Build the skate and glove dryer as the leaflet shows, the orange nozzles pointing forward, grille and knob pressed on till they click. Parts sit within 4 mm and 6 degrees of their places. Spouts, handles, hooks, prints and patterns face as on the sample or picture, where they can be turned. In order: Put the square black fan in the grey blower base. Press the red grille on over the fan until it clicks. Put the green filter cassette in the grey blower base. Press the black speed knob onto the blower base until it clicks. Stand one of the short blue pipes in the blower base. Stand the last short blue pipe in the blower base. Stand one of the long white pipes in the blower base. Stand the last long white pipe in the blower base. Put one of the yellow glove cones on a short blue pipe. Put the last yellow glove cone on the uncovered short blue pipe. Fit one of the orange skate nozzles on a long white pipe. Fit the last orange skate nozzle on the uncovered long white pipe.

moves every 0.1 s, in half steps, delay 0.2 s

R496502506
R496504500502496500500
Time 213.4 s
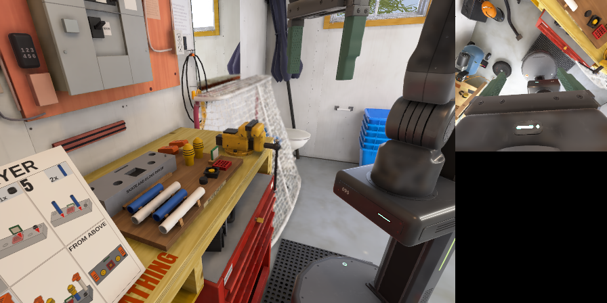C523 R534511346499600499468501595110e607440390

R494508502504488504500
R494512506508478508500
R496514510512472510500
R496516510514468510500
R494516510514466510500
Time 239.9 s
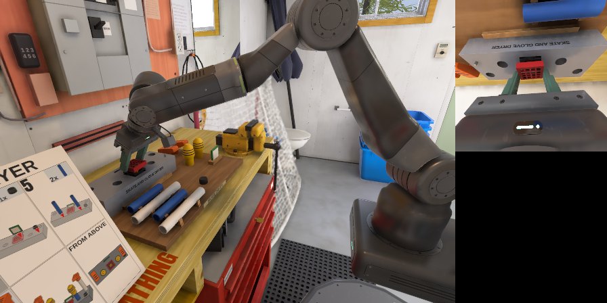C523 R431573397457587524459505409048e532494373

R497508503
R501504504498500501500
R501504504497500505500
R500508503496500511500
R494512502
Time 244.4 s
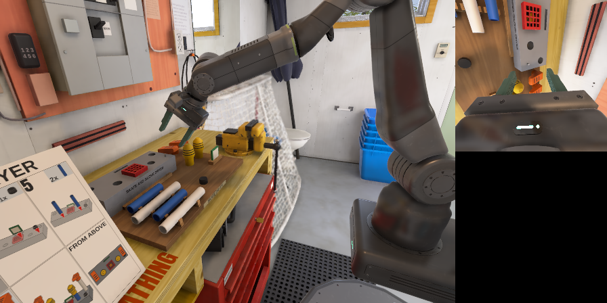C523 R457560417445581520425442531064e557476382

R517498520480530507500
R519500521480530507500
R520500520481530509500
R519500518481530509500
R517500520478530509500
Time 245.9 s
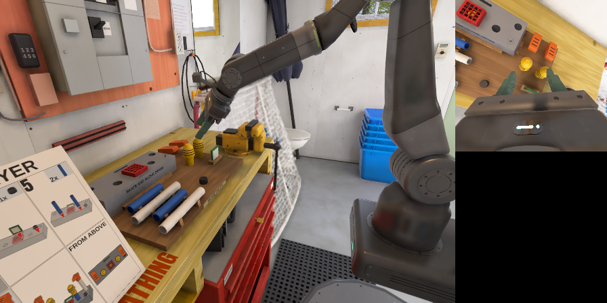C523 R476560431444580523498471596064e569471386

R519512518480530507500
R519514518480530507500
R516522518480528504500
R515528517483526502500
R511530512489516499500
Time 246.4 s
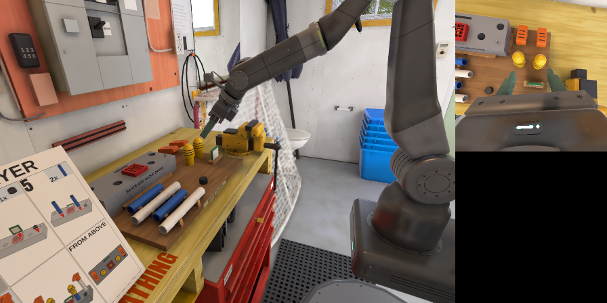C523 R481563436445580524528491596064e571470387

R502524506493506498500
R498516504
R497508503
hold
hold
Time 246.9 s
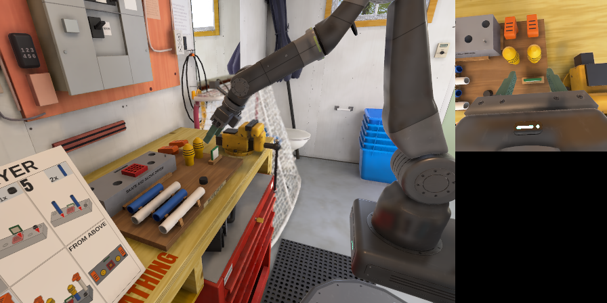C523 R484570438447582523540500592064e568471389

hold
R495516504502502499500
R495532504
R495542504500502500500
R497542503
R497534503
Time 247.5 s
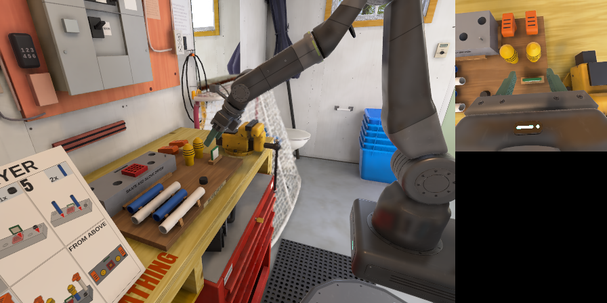C523 R484573438448582524541499591064e566472389

R497522503
R497510503
R497504503
hold
R495500504500500500460
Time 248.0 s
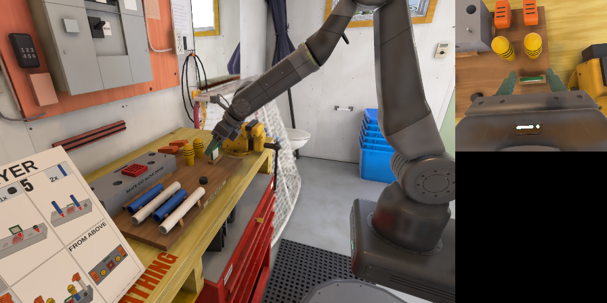C523 R485581438448582524541500591064e562474391

R495500504500500500460
R497500503500500500460
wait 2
R495500504500500500460
R495498504500500500490
R497486503500500500490
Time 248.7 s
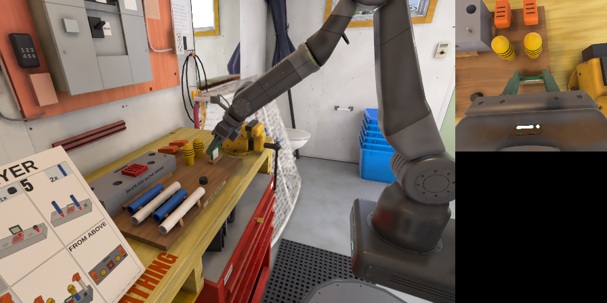C523 R485581438448582524541500591046e562474391

R496468501500500500490
R492448499503500503500
R485434498502500506500
R468430488
R446432478500498500500
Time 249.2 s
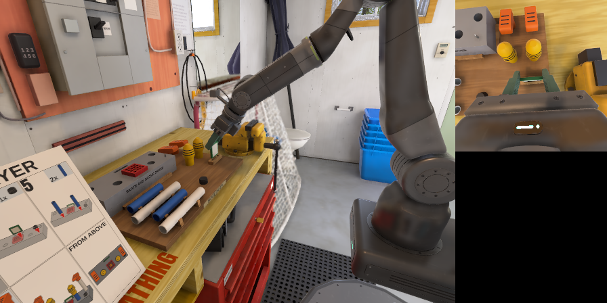C523 R484574438447581525541499591046e566473389

R426446467502496496500
R412462458500494494500
R405476453501496492500
R404486451499496490500
R403494450501498489500
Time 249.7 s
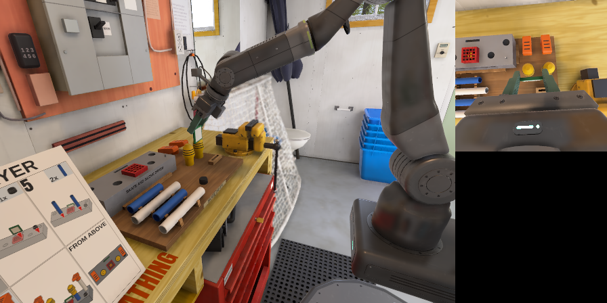C523 R467558429448582524539498592046e561474385

R401500451502500490500
R400504453502500490500
R400506453501500492500
R400508453502504493500
R402510453503506495500
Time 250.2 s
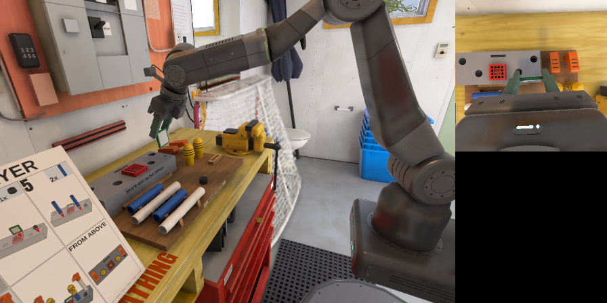C523 R442557415456587524537493592046e540487380

R409512457503504497500
R421514465503502500500
R439518476
R458520486500500500500
R478518496
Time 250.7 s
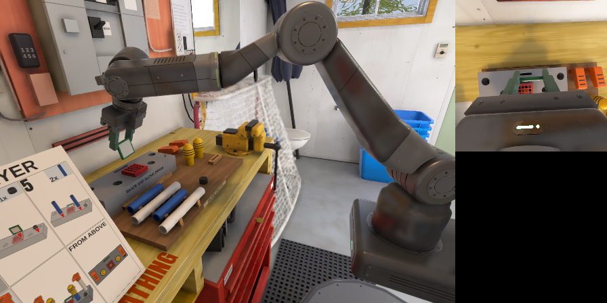C523 R421561405461588528540489591046e525501376

R487514501
R491508502
R491508502
hold
hold
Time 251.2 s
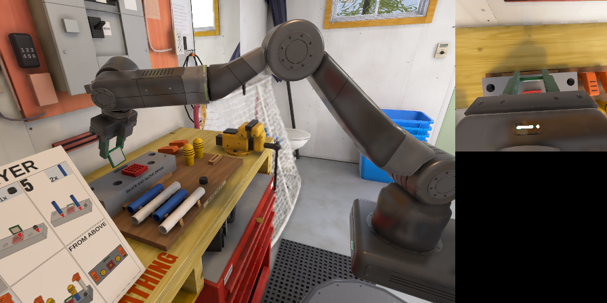C523 R417565402460588528540489591046e521506375

hold
R497506503496500498500
R498512504495500497500
R495514504495502497500
R491510502
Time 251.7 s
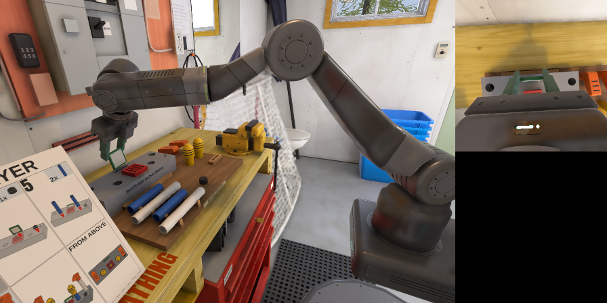C523 R417566402461588526540491591046e521506375

R488506505
R487504506501500502500
R487504501505500506500
R492502494508500512500
R497504497503500521500
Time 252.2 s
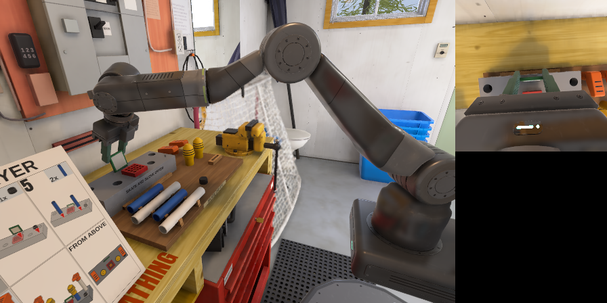C523 R417569403461589526540491591046e520508376

R503506503496500525500
R501506502493500517500
hold
hold
hold
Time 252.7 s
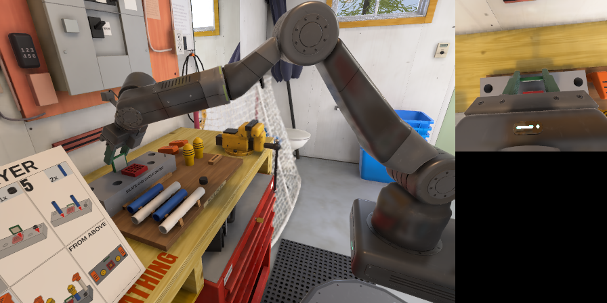C523 R418570402447581526541498591046e526500375

R494510502496500498500
R495520504
R495526504
R495522504499500498500
R494518502
R494514502
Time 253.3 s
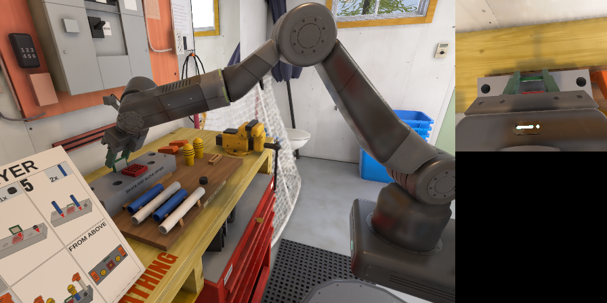C523 R418574402447581525541499591046e525501376

R494508502
hold
hold
R494504502500500497514
hold
hold
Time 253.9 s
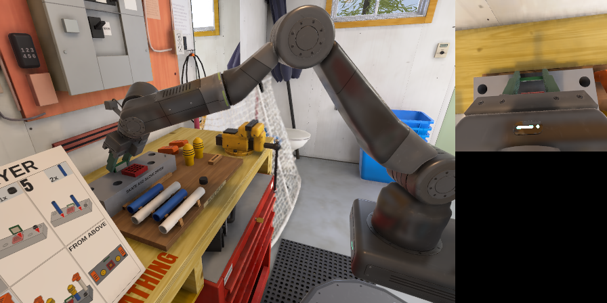C523 R418575402448582524541500591046e525501376

hold
hold
hold
R493490504
R493474504
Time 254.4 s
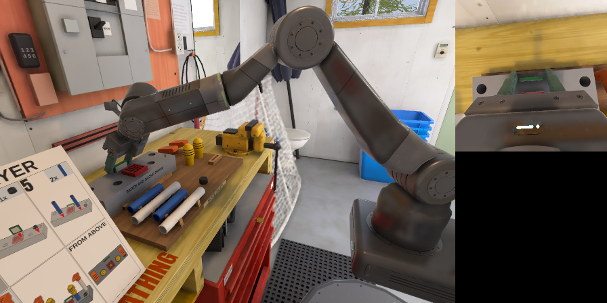C523 R419576402448582524541499591060e525501376

R497458503496504501500
R506450500490508504500
R517456501483514505481
R525470502476520506500
R528480502471522504500
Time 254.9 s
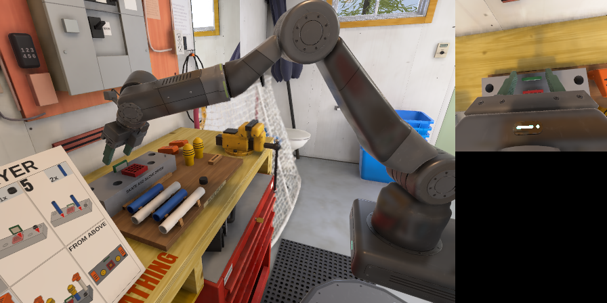C523 R420567402448582522545505589060e529497376

R533488501469522501500
R534492499469522498500
R535496501469522498500
R534498499469524498500
R537500500470524497500
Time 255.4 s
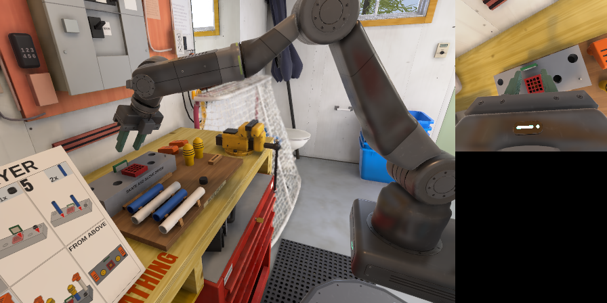C523 R430562402449586510561528574041e537489379

R536500498470524497500
R536502498469522495500
R534502499469522495500
R534502499471524494500
R534502499471524494500
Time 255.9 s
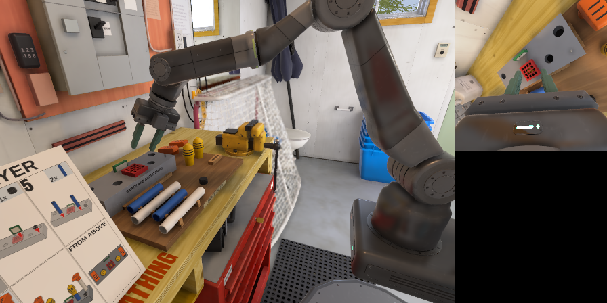C523 R440562401451587497575543551041e543485382

R534504499471524494500
R534504499471524494500
R534506499471522494500
R533506501471522494500
R531504499472524493500
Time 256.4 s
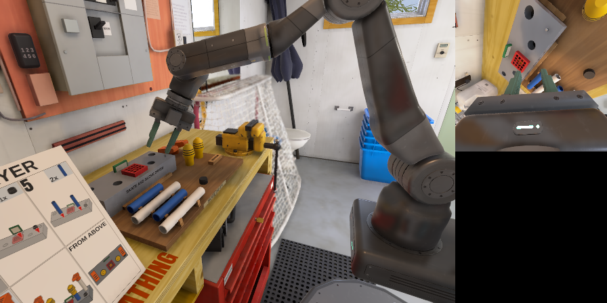C523 R452563400454587482586549516041e550480385

R531506499471524491500
R533506498471524491500
R531508499471522491500
R531508499471522491500
R530508500471524491500
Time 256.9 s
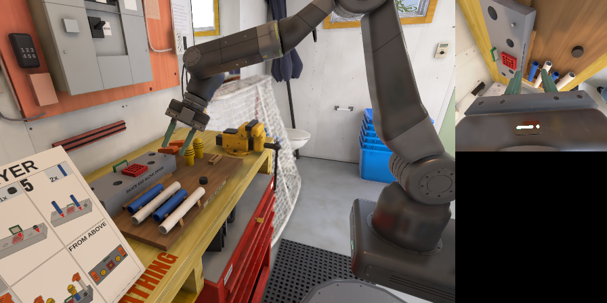C523 R462565400454583469589543483041e556477388

R528510499471524491500
R527512500472522490500
R527514500472522490500
R527514500471522488500
R524516500471522488500
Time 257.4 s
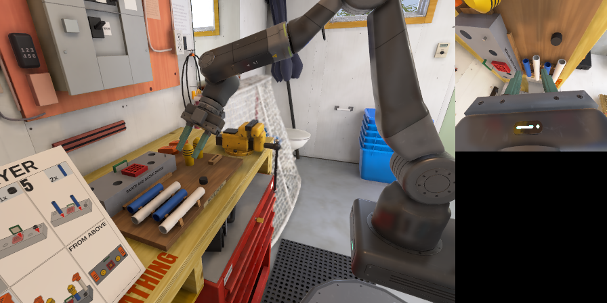C523 R471567399453577458585527455041e559476392

R521522500472522487500
R518530500475520487500
R513532499481514490500
R504528502488506492500
R500518503
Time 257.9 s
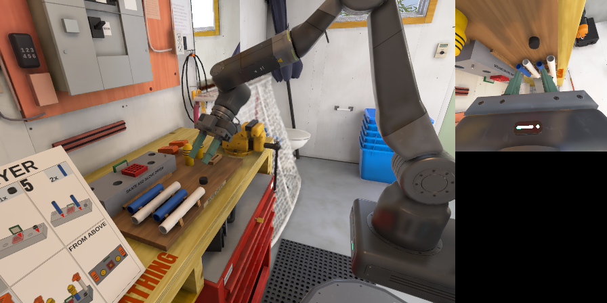C523 R478573399451571449575504434041e559477395

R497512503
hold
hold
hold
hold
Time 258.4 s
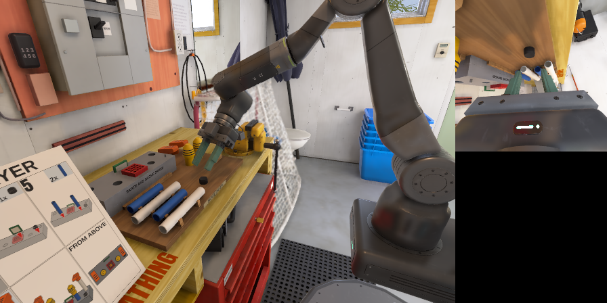C523 R479577399452570447574500433041e557478397

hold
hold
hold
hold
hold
